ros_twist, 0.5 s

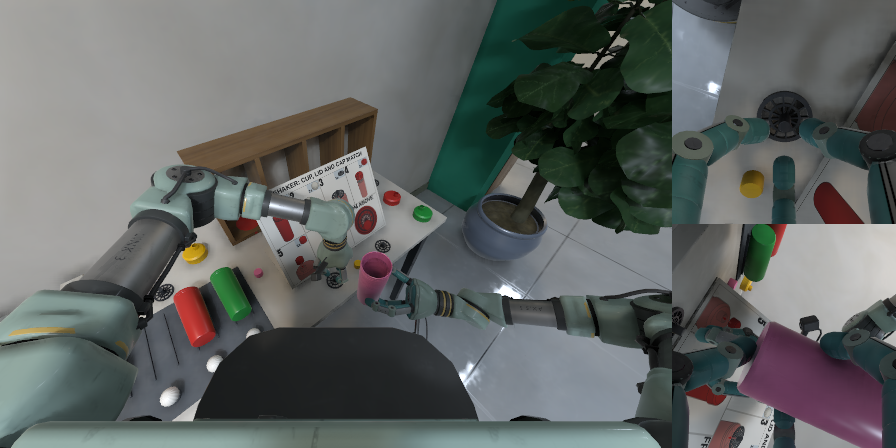R 348 -88 927, 17 98 0, 1 0 100, 56, tips 0 -31 146, 33 19 146, -33 20 146. L 442 2 853, -1 0 -100, 0 100 0, 27, tips 0 22 146, 19 -10 146, -19 -11 147. Base. Head 0 48. Camera 105 -2 1449, 67 0 -75, 0 -100 0

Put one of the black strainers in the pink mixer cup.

right_twist: {linear: {x: 0.000, y: 0.000, z: 0.000}, angular: {x: 0.00, y: 0.00, z: 0.00}}
right_gripper: {position: 0.041}
right_thumb: {thumb_x: 0.000, thumb_y: 0.000, thumb_z: 0.000}
right_index: {index_x: 0.000, index_y: 0.000, index_z: 0.000}
right_middle: {middle_x: 0.000, middle_y: 0.000, middle_z: 0.000}
left_twist: {linear: {x: 0.001, y: 0.000, z: -0.036}, angular: {x: 0.00, y: 0.00, z: 0.00}}
left_gripper: {position: 0.028}
left_thumb: {thumb_x: 0.000, thumb_y: 0.000, thumb_z: 0.000}
left_index: {index_x: 0.000, index_y: 0.000, index_z: 0.000}
left_middle: {middle_x: 0.000, middle_y: 0.000, middle_z: 0.000}
cmd_vel: {linear: {x: 0.000, y: 0.000}, angular: {z: 0.000}}
head: {pan: 0.00, tilt: 0.00}
